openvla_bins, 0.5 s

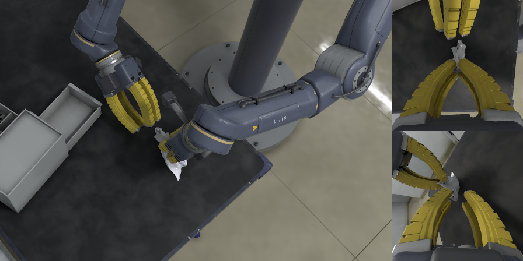R -116 -13 1178, 47 86 21, -78 29 56, 24. L -56 35 1159, -38 16 91, 70 -60 39, 0. Camera 1115, 12 -44 -89

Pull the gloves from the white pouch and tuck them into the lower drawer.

126 130 123 142 199 145 53 128 128 128 128 128 128 1
